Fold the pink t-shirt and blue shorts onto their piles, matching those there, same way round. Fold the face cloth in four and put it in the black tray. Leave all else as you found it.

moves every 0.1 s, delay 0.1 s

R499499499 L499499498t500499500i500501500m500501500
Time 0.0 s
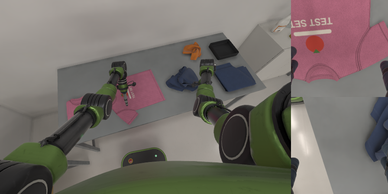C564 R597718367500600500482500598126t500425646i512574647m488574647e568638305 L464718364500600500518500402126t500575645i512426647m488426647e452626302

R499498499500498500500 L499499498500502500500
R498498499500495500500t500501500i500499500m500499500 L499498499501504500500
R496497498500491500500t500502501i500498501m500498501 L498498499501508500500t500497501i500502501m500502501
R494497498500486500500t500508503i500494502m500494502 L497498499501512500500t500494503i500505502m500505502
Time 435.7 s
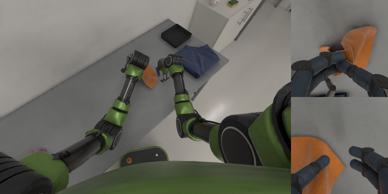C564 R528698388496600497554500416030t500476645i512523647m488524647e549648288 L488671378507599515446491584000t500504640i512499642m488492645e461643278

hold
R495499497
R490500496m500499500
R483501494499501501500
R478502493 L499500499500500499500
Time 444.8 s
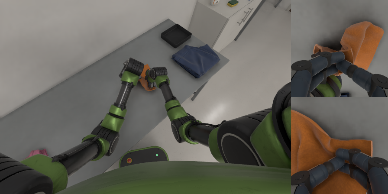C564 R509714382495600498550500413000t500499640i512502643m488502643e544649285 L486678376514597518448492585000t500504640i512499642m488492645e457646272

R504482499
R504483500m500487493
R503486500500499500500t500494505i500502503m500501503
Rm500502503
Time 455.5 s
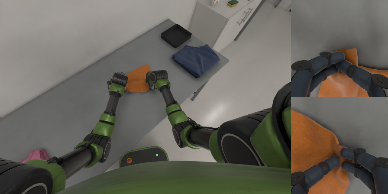C564 R511716379497600502551503414000t500492641i512509643m488509644e545651280 L461707372499600507478493597000t500503640i512499642m488493645e449649266

hold
R500502499i500489496
hold
Rt500515493m500487495
Rt500514493i500490496
Rt500517491i500487495m500485494
Rt500518490i500486494m500484493
hold
Rm500483493
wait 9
R502499499 L502499499
R505495499 L505497499
R510490500500499500500 L509495499
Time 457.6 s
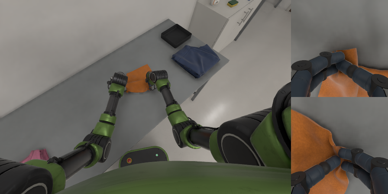C564 R511715379497600502551503414000t500493641i512506643m488509644e546651280 L462706372499600507478493597000t500503640i512499642m488493645e450649266

R513485501t500518490 L513493499499499500500
R515480501501499499500i500486494m500485493 L515491499
R516478501i500486493 L516488498
R516476501501499499500 L516487498
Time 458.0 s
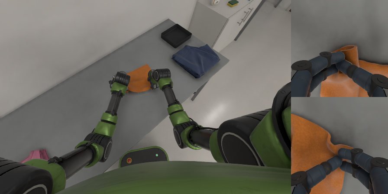C564 R514711379497600502552503414000t500495641i512506644m488506644e547651279 L465705371499600506477494597000t500503640i512499642m488493645e451649266

R515476501i500486493m500485493 L515485498
R513476500501499500500 L513485498
R511475499501499499500 L511484497
R509475498501498499500 L509483497499499500500
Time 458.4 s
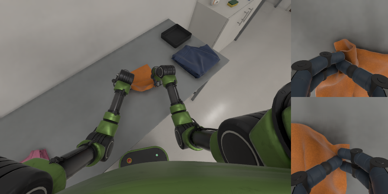C564 R520703380498600503553504415000t500495641i512506644m488506644e548651278 L471700371499600506477494597000t500503640i512499642m488493645e452648267

R507474497501498499500 L507482497
R505475496 L505481496
R504474495502499500500 L503480495501500500500
R503474495502498500500 L502478495
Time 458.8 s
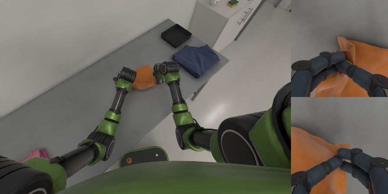C564 R523694379499600505554505416000t500495641i512506644m488506644e548651277 L474693370499600505476495597000t500503640i512499642m488493645e453648268

R502473495503498500500 L500475495502500500500
R501473496502498500500 L500473495502500500500
R501472496503498500500i500486493 L500472495503500500500
R501472496503497500500t500517491 L499471495503500501500
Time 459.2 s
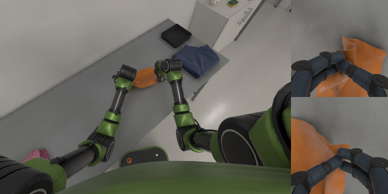C564 R523686378499600508556507417000t500495641i512506644m488506644e549652276 L474686369499600507476493597000t500503640i512499642m488493645e453648267

R501472495503497500500 L499470495503500501500
R500472495503498501500t500517490 L499470494503500501500
R501472494503498501500t500518490i500485492m500484492 L500471493503500501500
R501473494503498500500 L500472493503500501500
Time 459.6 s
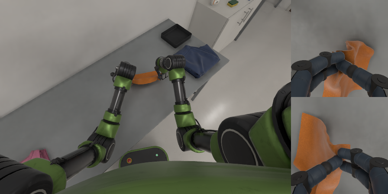C564 R524676377498599511558510420000t500496641i512506644m488506644e549652276 L474676368498599511476489597000t500503640i512499642m488493645e453649266

R501473494503498500500 L500473493503500500500
R501473493502498500500 L499473493503500500500
R501473493502498500500 L500473493
R502473492502498500500 L500473492502500501500
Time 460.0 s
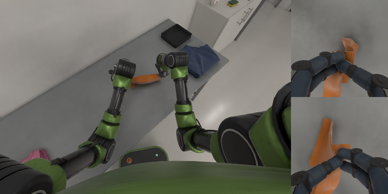C564 R524667375497599515560513421000t500496641i512506644m488506644e549652276 L474667366497599515476485596000t500503640i512499642m488493645e453649265

R502473492503498500500 L501473492503500501500
R502473491 L501474491
R502474491503498500500 L501474490503500500500
R502474490 L501474490
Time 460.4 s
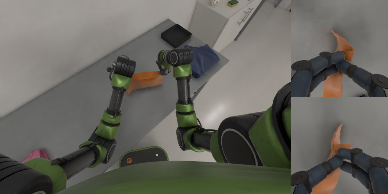C564 R525657373497598518562516423000t500496641i512506644m488506644e549651277 L474657363496598518477482595000t500503640i512499642m488493645e454649266

R502474490502498500500 L501474490503500501500
R502474490502499500500 L501474489
R502474490503498500500 L501474489502500501500
R502476490 L501475489502500500500
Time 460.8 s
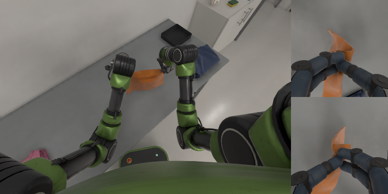C564 R526649370496598520563518425000t500496641i512506644m488506644e549651278 L474649360496598521477479595000t500503640i512499642m488493645e455648266

R502478490502499500500 L501478490502500500500
R502482491501499500500 L501482491502500500500
R501486493501499500500 L500487493
L500492496
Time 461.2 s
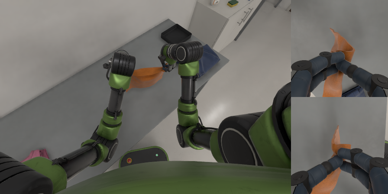C564 R526641367496597523565520426000t500496641i512506644m488506644e549651280 L475641357496597523477476594000t500503640i512499642m488493645e456648268

R500496497
hold
hold
R499499499
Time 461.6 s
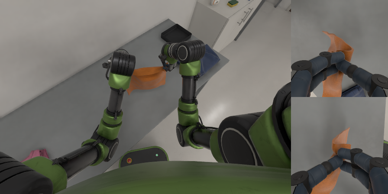C564 R527640366496597523565520427000t500496641i512506644m488506644e549651280 L475639356496597524477476594000t500503640i512499642m488493645e457648268

hold
hold
hold
hold
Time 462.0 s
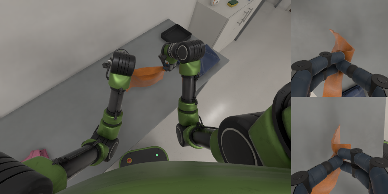C564 R526640366496597523565520427000t500496641i512506644m488506644e549651280 L475639356496597523477476594000t500503640i512499642m488493645e457648268

hold
hold
hold
hold
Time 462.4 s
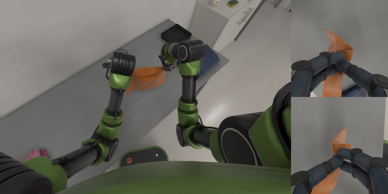C564 R526640366496597523565520427000t500496641i512506644m488506644e549651280 L475639356496597523477476594000t500503640i512499642m488493645e457648268

hold
hold
hold
hold
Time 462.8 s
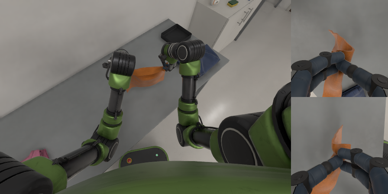C564 R526640366496597523565520427000t500496641i512506644m488506644e549651280 L475639356496597523477476594000t500503640i512499642m488493645e457648268

hold
hold
hold
hold
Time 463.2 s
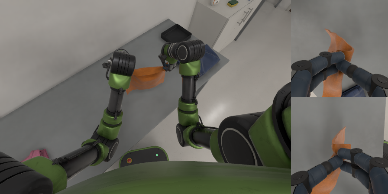C564 R526640366496597523565520427000t500496641i512506644m488506644e549651280 L475639356496597523477476594000t500503640i512499642m488493645e457648268

hold
hold
hold
hold
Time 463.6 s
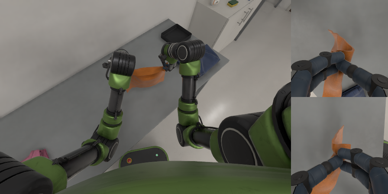C564 R526640366496597523565520427000t500496641i512506644m488506644e549651280 L475639356496597523477476594000t500503640i512499642m488493645e457648268

hold
hold
hold
hold
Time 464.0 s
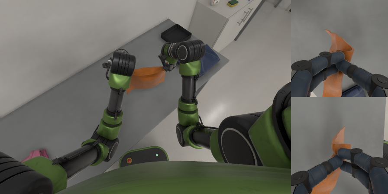C564 R526640366496597523565520427000t500496641i512506644m488506644e549651280 L475639356496597523477476594000t500503640i512499642m488493645e457648268

hold
hold
hold
hold
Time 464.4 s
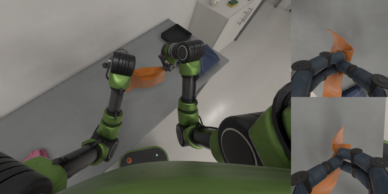C564 R526640366496597523565520427000t500496641i512506644m488506644e549651280 L475639356496597523477476594000t500503640i512499642m488493645e457648268

hold
hold
hold
hold
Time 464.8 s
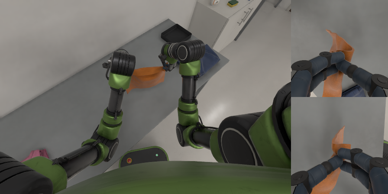C564 R526640366496597523565520427000t500496641i512506644m488506644e549651280 L475639356496597523477476594000t500503640i512499642m488493645e457648268

hold
hold
hold
hold
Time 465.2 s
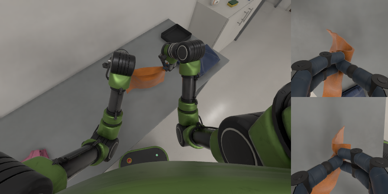C564 R526640366496597523565520427000t500496641i512506644m488506644e549651280 L475639356496597523477476594000t500503640i512499642m488493645e457648268

hold
hold
R500502496 L500502496
R501505494 L500505493
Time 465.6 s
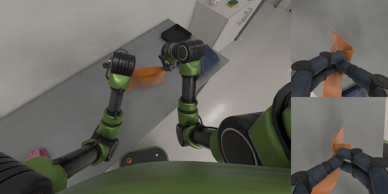C564 R526640366496597523565520427000t500496641i512506644m488506644e549651280 L475640356496597523477476594000t500503640i512499642m488493645e457648268

R502509490 L500510490
R502512489499500500500 L500513488499500500500
R502516488 L500517488
R501519490498500500500 L500519490498500500500
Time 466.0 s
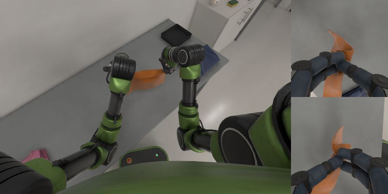C564 R527643364496597522565520427000t500496641i512506644m488506644e549652277 L475643353496597523477477594000t500503640i512499642m488493645e456649265

R501521493 L500522493498500500500
R500522497498500499500 L500523497497500500500
R500524499498500499500 L500524500497500499500
R499524502498500499500 L499524502
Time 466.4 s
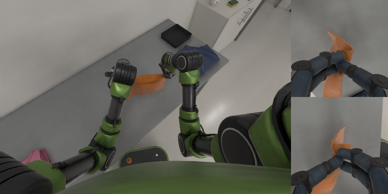C564 R528651362496598520565518426000t500496641i512506644m488506644e550653271 L475651352496598520477479595000t500503640i512499642m488493645e454650260

R499523503498500500500 L498523503498500499500
R498521505498500500500 L498521505498501500500
R497518509498500500500 L498517509498500500500
R497515514498500499500 L497515514498500500500
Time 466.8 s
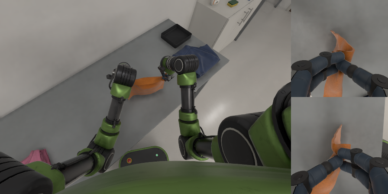C564 R527659363496598517565516426000t500496641i512506644m488506644e551653268 L475659353496598517477482596000t500503640i512499642m488493645e452651258

R496513519498500499500 L496513519
R496512521 L495513522499500499500
R495512522499500500500 L495512522499500499500
R495512521499500500500 L495512521499500499500
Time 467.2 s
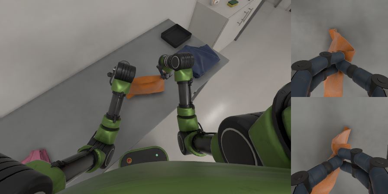C564 R526665371497599515565513425000t500496641i512506644m488506644e550652274 L473664361497599515477485596000t500503640i512499642m488493645e453650263

R495511521499500500500 L496512520
R496512520498500500500 L496512520499500500500
R496511520 L495511520498500500500
R496512520498501499500i500484492 L495511520
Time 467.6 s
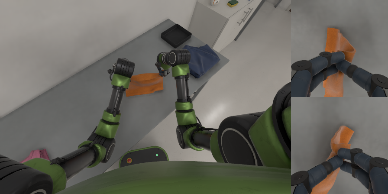C564 R525668377497599513565511425000t500496641i512506644m488506644e549651278 L472668367497599513477487596000t500503640i512499642m488493645e453649266

R495511520 L496511520498500499500
R495511519499500499500 L496511519
R496511519499500500500m500483492 L496511520499500499500
R496511519499500500500 L496511519499500500500
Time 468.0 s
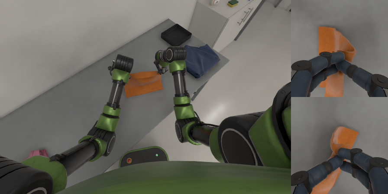C564 R523673384498599511565509425000t500496641i512506644m488506644e548649284 L471673374498599510476489597000t500503640i512499642m488493645e454646272

R496511520499500500500 L495511520499500500500
R496511520499500500500 L495512519499500500500
R496512520499500500500 L495512520499500499500
R496512520499500500500 L496512519
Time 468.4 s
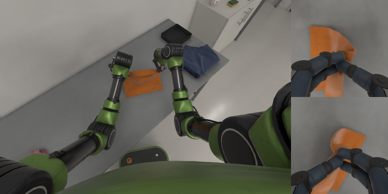C564 R522678393498600508565508424000t500496641i512506644m488506645e547647292 L469678382498600508476491597000t500503640i512499642m488493645e454643279

R496512519499500499500 L496511520499500500500
R495511519499500499500 L496511519499500500500
R495511519 L496511519499500500500
R496511520499500500500 L496512519
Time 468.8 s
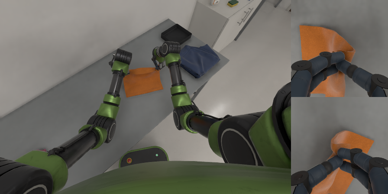C564 R520682399499600507565506424000t500496641i512506645m488506645e546644298 L468682390498600507476493597000t500503640i512499642m488493645e454640285

R496511519 L496512519499500500500
R496512519 L495511520
R496512519500500500500 L495511520
R496511520 L495512519
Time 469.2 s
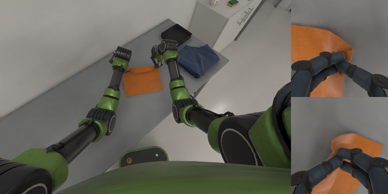C564 R519687407499600505565505424000t500496641i512506645m488506645e545640305 L467686397498600505476494597000t500503640i512499642m488493645e455635291

R495511519 L496512519
R495511519 L496512519
R496512519 L496511519
R496512519 L496511519
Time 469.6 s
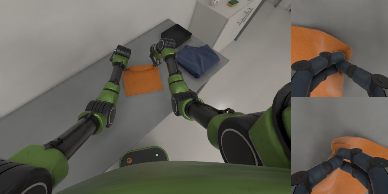C564 R518690413499600505565505424000t500496641i512506645m488506645e544637310 L466690403498600505476494597000t500503640i512499642m488493645e455631296

R496510518 L496510518
R496509516 L496509516
R497507512 L497507512
R498505508 L497505509
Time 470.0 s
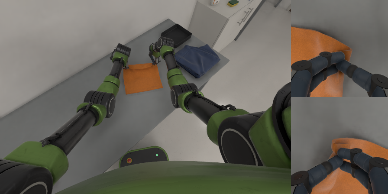C564 R517694419499600505565505424000t500496641i512506645m488506645e542631316 L464694409498600505476494597000t500503640i512499642m488493645e455624304

R499502504
R499500501 L499500501
hold
hold
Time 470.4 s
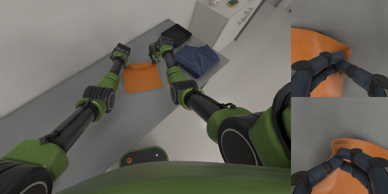C564 R516696421499600506565505424000t500496641i512506645m488506645e542628319 L464696411498600506476494597000t500503640i512499642m488493645e455620307

hold
R500497497 L500497496
R501495494501500500500 L501494493501500499500
R502493490502500500500 L502492489502500500500
R503491487503500500500 L502490485503500500500
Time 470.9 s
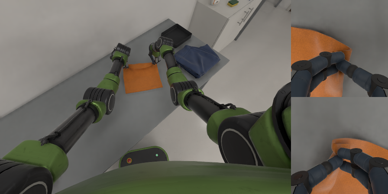C564 R516695420499600506565505424000t500496641i512506645m488506645e542629318 L464695410499600506476494597000t500503640i512499642m488493645e455622306

R504490484504500501500 L503490482504500500500
R504490482504500501500 L503491481504500500500
R504492481504500501500 L504493480504500501500
R504495481504500500500 L504495480504500501500
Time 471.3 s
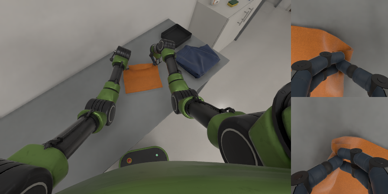C564 R518692416498599511565510425000t500496641i512506644m488506645e544635311 L465692405498599511476489597000t500503640i512499642m488493645e455630298

R504498481505500500500 L504498479505500501500
R504500481505500501500 L503500479505500501500
R504503480505500501500 L503503478505500501500
R504504479505500501500 L503504478505500501500
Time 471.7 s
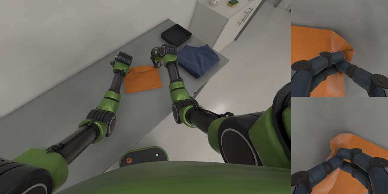C564 R519691409497599516565514425000t500496641i512505644m488506645e545641302 L467691399497599516476483596000t500503640i512499642m488493645e455637289

R504506479506500501500 L504506479505500501500
R503507480506500501500 L504507479506500501500
R503508481505500501500 L503508480506500501500
R503509482505500501500t500518489 L503509481505500501500
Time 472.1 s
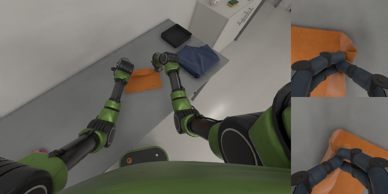C564 R520694403496597523565520426000t500496641i512505644m488506644e547646293 L468693392496597523477477594000t500503640i512499642m488493645e454643279

R503511483505500501500 L503510483505500501500
R502513484505500501500 L503512483505501501500
R502514485505500501500 L503514484505501501500
R502515485505500501500 L502515484505500501500
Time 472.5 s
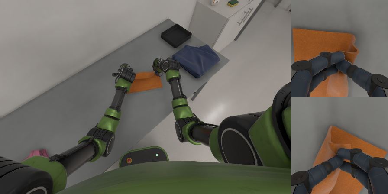C564 R521698398495596528564525428000t500496641i512505644m488506644e548649284 L469697386495596529477471593000t500503640i512499642m488493645e453647271

R503515485505500501500 L502515485505500501500
R502515486505500501500 L502516485505500501500
R502516487505500501500 L502516487505500501500
R502516488505500501500 L502517488505500501500
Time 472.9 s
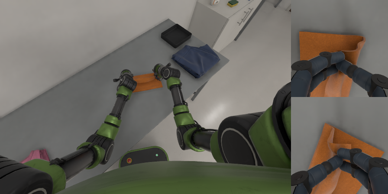C564 R522704393493594535564531430000t500500639i512503643m488503643e549652276 L470704381494594535478465591000t500503640i512499642m488493645e452650263

R502516490504500501500t500514492i500487493m500486493 L502516489504500500500
R502515491504500500500 L502515490504500500500
R501511493t500493506i500502503m500502503 L502511493m500518491
Rm500501503 L500506495
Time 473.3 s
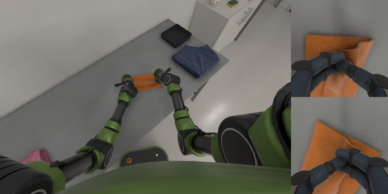C564 R523709391493592539564534431000t500500640i512503643m488502644e550653272 L471708379493592539478461589000t500503640i512499642m488493645e451651260

Rt500496504i500500502
Rt500500503i500497501m500496501
Rt500502501i500496500m500496500
Ri500497499m500498499
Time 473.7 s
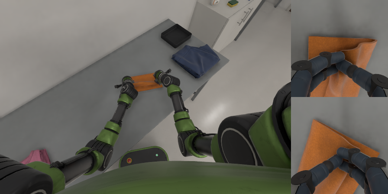C564 R523710390493592539564534431000t500496645i512504647m488504647e550653271 L471709378493592539478460589000t500503640i512499642m488493645e451651259

Rt500511494i500489495m500489494
Rt500520487i500481490m500481489
Rt500525483i500477487m500476487
Rm500478487
Rm500479488
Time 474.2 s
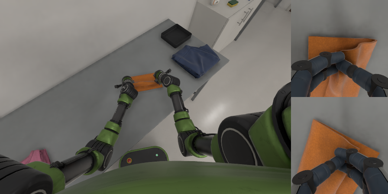C564 R523710390493592539564534431000t500501643i512500646m488499646e550653271 L471709378493592539478460589000t500503640i512499642m488493645e451651259

Rt500521486
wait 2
Rt500494503i500504501m500505501
Ri500505501m500506501
Rt500512493i500489494m500488494
Rt500523485i500478488m500478488
Rt500523485i500478488m500477488
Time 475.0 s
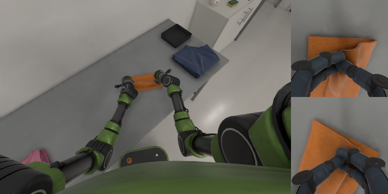C564 R523710390493592539564534431000t500500643i512503646m488502646e550653271 L471709378493592539478460589000t500503640i512499642m488493645e451651259

Rt500521486
Rm500481489
hold
Rt500493503i500505501m500505501
Ri500505502m500506502
Rt500516490i500485492m500485492
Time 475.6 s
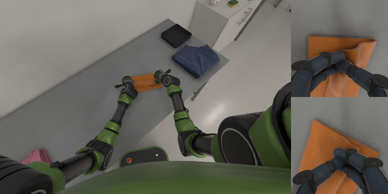C564 R523710390493592539564534431000t500500643i512501646m488500646e550653271 L471709378493592539478460589000t500503640i512499642m488493645e451651259

Rt500523485i500478488m500478488
Rm500478488
hold
Rm500481489
